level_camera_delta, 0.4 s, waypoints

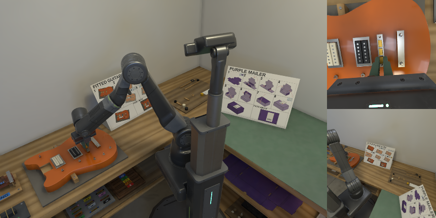R -446 916 963, -16 97 20, 76 0 64, 9. Base. Camera 1869, -2 59 81, 100 4 0

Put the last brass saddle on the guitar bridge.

R500507500500501500491
